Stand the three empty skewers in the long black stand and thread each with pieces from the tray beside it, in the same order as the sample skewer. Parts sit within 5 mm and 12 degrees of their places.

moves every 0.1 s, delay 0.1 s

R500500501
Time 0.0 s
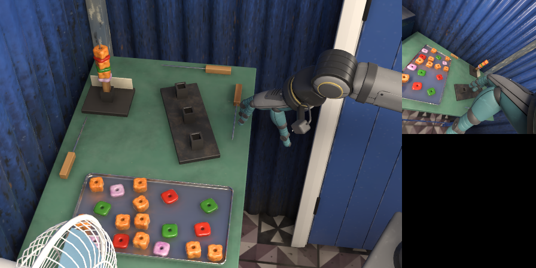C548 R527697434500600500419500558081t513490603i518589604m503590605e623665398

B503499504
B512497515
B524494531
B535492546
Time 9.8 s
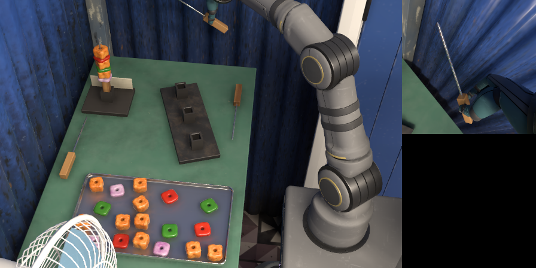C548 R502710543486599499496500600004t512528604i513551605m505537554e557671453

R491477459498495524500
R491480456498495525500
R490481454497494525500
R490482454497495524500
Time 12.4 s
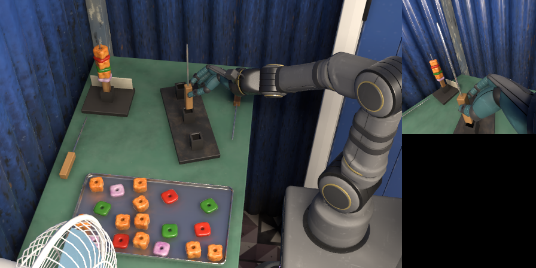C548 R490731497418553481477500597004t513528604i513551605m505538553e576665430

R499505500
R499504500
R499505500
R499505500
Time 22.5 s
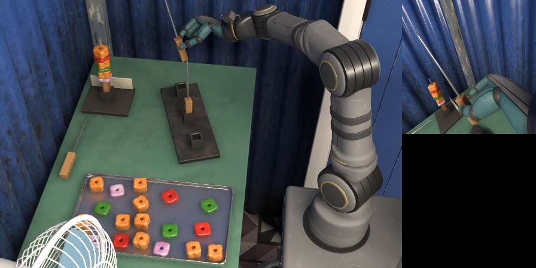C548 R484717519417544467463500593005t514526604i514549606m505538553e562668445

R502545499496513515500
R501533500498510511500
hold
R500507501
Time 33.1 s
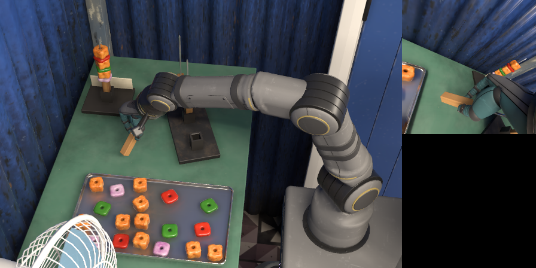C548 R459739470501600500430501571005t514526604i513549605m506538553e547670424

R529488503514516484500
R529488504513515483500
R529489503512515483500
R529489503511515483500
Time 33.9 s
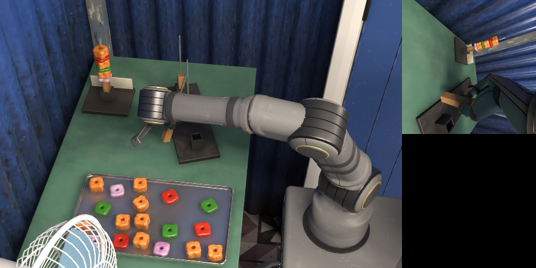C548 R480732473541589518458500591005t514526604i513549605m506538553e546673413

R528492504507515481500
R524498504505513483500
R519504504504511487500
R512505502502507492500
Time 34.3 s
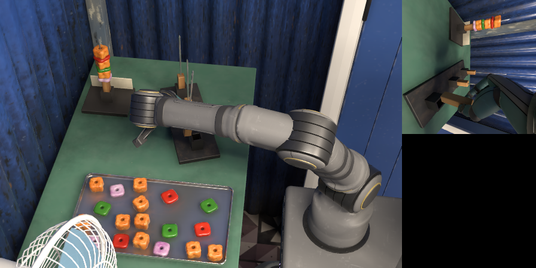C548 R490730475562577516475500597005t514526604i513549605m506538553e540678409

hold
R502501500500501498500t501525490i505475488
hold
R500500501
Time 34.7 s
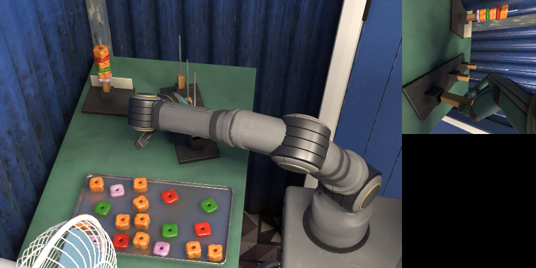C548 R492731475565574515478500597005t513526604i513549605m506538553e538679409

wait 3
R500500501
hold
hold
R501501501502500501500
R503503502503500501500
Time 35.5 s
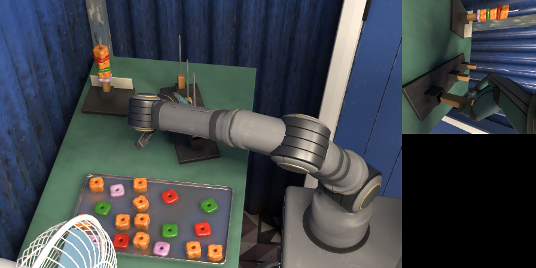C548 R492731475565574515478500597005t513526604i513549605m506538553e538679409

R503504501
R502504501
R500504501
R500504501
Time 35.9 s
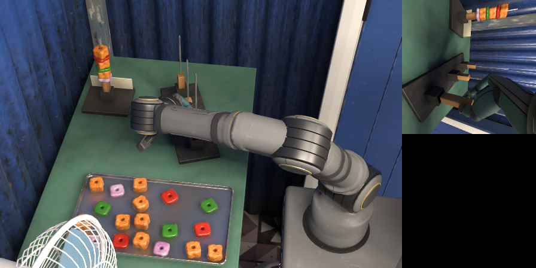C548 R493732475565574517478498597005t513526604i513549605m506538553e539679408

R500505501
R500505501
hold
hold
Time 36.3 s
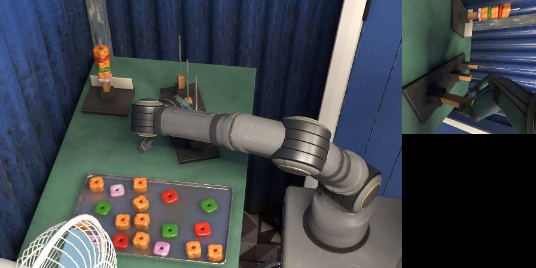C548 R493734475565574517477498597005t513526604i513549605m506538553e538679408

hold
R500500500
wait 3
R500507501
R500515501
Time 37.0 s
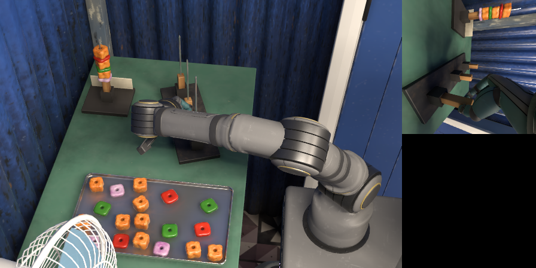C548 R493734475565574517478498597005t513526604i513549605m506538553e538679408

R500520501
R500519501t502519493i504481492
R500513501t500507498i501493498
Rt500499500i500501500
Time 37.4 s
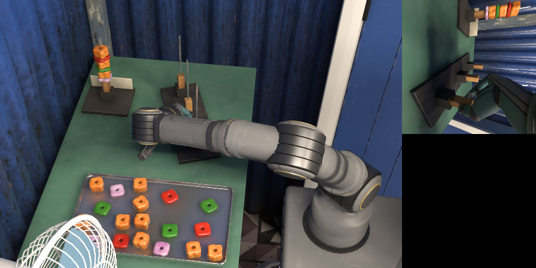C548 R493740475565574517478498597005t513526604i513550605m506538553e537681407

R500503500t500499500i500501500
R500501500t500498500i500501500
Rt500498500i500502500
Rt500495500i500506500m500500501
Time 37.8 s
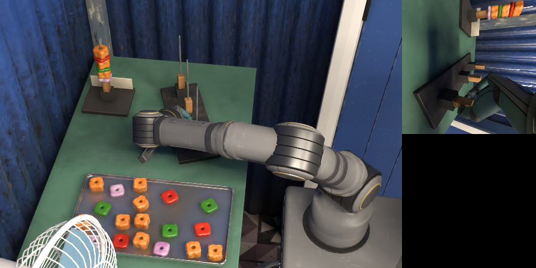C548 R493742475565574517478498597009t513523604i513552606m506538553e536681407

Rt500494500i500508499m500501503
Rt500497500i500506499m500499504
Ri500503500m500498507
Rm500500504
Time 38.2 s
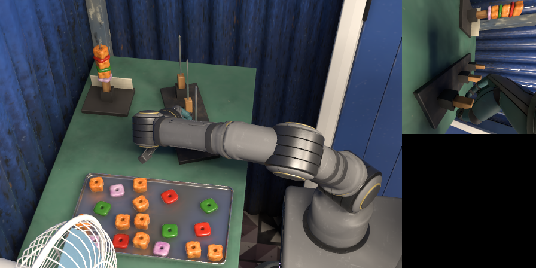C548 R493742475565574517478498597017t513519604i513559605m506537557e536681407

Rt500497501i499504501
Rt500488502i499514502m500501501
Rt500478501i500523500m500499502
Rt500476498i501523497m500499503
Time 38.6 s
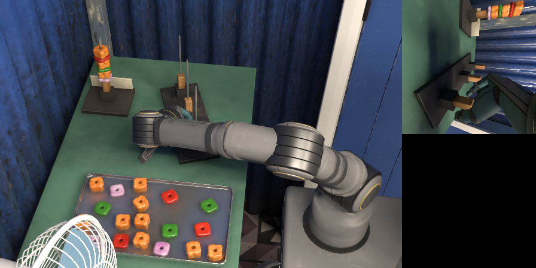C548 R493742475565574517478498597030t512511606i512569607m506538560e536681407

Rt500482497i501515497
hold
hold
hold
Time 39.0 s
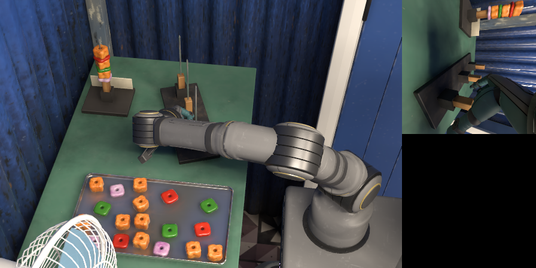C548 R493742475565574517478498597060t512490603i513588604m506537562e536681407

hold
R487491496500500501500t500504501i500492500
R474484490500500502500t501509500i500486493
R464484478498502508500t500511496i500485489
R463490467497504514500t500513489i500489488
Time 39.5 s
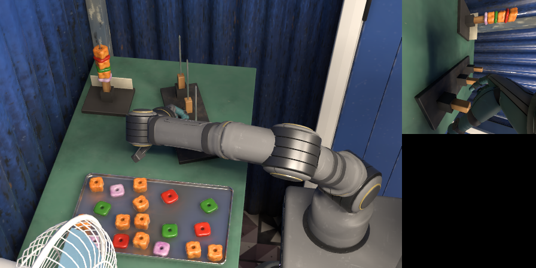C548 R488739473564575517478497597048t513496604i513576601m506537562e535682407

R466498458496506519500t500512487i500492493
R469502454496506522500t500511490i500497497
R471504452496507523500t500504495i500497499
R471505452496507523500t500503499
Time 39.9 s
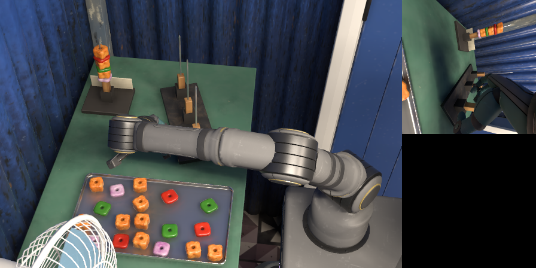C548 R475738457544589509485497599027t513512591i513567591m506537562e535683405

R471505452496507523500t500502500
R471505453497506523500t500506499i500495499m500500498
R472506452498506523500t500501500i500501500m499500500
R472506452498506524500i500501500
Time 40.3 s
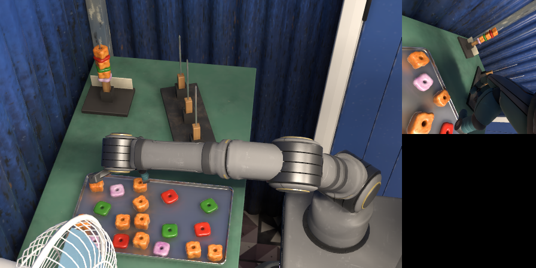C548 R465740441520598503494498600022t513515590i514563591m505537561e537684401

R472506452498507524500
R473506453499507524500
R473508453500507523500e503515478
R474510454500507523500e503518476
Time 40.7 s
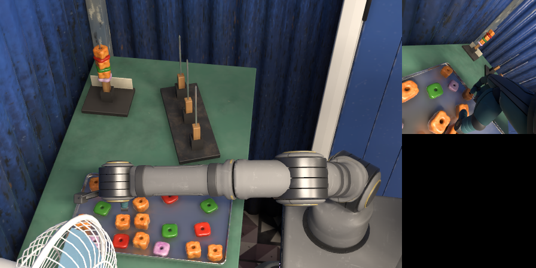C548 R455743425493600502502498600025t513514591i513565591m505537562e538687395

R475512457500507523500
R478515460501506523500
R483518470501505521500
R489520480501504517500
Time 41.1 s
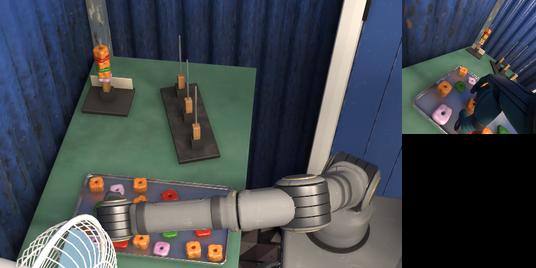C548 R446747411468595504510499599025t513514591i513565591m505537562e539694387

R494515490500503511500
hold
hold
hold
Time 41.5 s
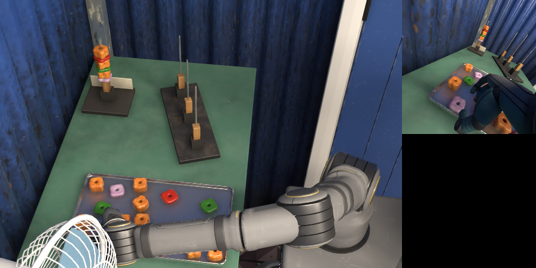C548 R445751408459591505513500599025t513514591i513565591m505537562e540696384

hold
R495507502
R489514503
R488519503
R491518502t500503500i500498501
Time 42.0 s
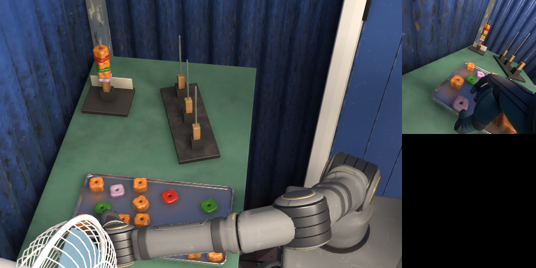C548 R442755409460591505513500599025t513514591i513565591m505537562e537699384

R495513501t501505500i501495501
R498508501t501503500
Rt500499500i501495500
Ri500495500
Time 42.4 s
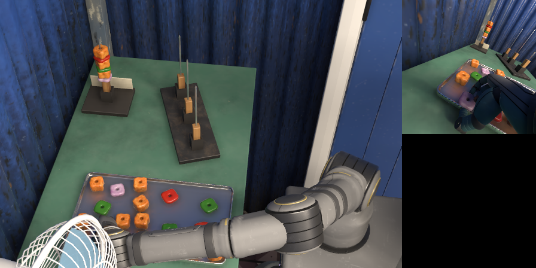C548 R441758409459591505513500599021t514515591i514561592m505537562e536701384

Ri500495500
Rt500501500i500499500
Rt500504499i500498499m501500499
Rt500506499i500497499m501500497
Ri500496499
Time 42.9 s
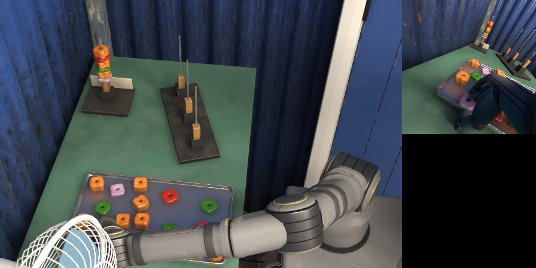C548 R441758409459591505513500599019t514515591i514558591m505537561e536701384

R500500502t500505499i501495499m500500497
R500491502500499499500m500500497
R500475502500497497500
R499459502499493494500
